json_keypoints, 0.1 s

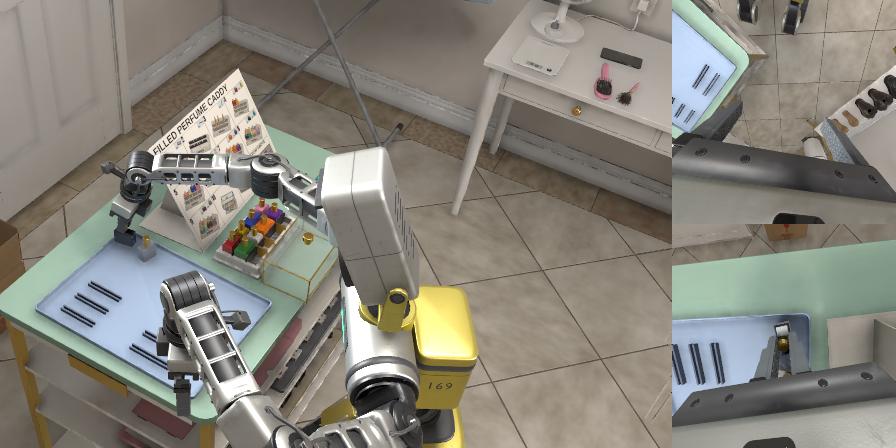R 592 -488 840, 25 -10 -96, -37 -93 0, 15. L 380 136 1107, 0 0 -100, 0 100 0, 110. Base. Camera 297 901 2207, -11 -72 -69, -99 4 12
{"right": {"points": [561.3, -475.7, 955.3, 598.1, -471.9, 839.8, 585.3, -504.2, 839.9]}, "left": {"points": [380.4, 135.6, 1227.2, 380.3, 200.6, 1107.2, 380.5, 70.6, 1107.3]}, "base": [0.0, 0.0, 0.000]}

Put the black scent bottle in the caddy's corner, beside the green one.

{"right": {"points": [560.0, -475.2, 1002.3, 594.1, -478.0, 886.9, 586.9, -496.7, 886.9]}, "left": {"points": [380.2, 135.8, 1227.3, 380.1, 200.8, 1107.3, 380.3, 70.8, 1107.3]}, "base": [-0.1, 0.0, 0.000]}
